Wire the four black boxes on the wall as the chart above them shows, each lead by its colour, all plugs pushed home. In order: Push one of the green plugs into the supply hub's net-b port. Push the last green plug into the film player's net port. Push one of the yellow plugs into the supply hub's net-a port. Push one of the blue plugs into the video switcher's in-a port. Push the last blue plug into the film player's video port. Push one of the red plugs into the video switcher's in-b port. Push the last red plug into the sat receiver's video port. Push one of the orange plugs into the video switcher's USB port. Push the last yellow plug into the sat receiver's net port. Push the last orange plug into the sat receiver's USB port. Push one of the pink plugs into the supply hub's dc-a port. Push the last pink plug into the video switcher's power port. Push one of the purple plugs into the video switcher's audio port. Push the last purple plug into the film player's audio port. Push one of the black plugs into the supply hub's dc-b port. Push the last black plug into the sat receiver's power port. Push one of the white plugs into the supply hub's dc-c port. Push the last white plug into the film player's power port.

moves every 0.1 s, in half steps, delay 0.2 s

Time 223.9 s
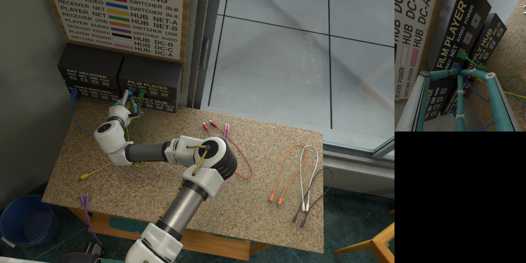C564 R456780423509550586482586452007t500487700i506505699m493505699e528707332

R499502504529504494500
R499498504520504496500e497548500
R500496506513502498500
hold
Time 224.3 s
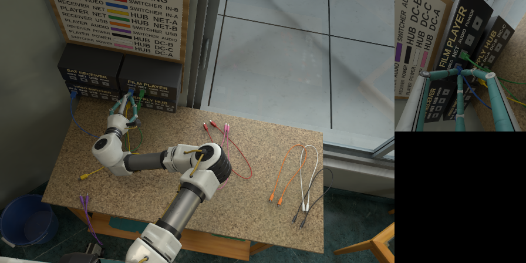C564 R456780423513533594484594469007t500487700i506505699m493504699e527721333

R500496506
hold
hold
hold
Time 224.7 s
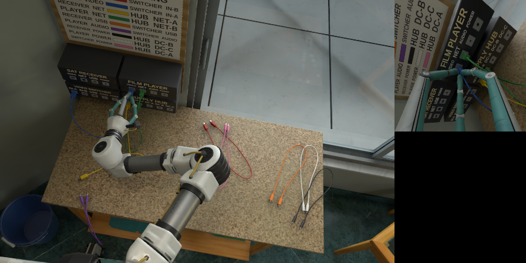C564 R456780423514529595484595473006t500487700i506504699m493504699e527724333

hold
R500496508
R502494510
R503492514
R504492517
R505494521
R505494521
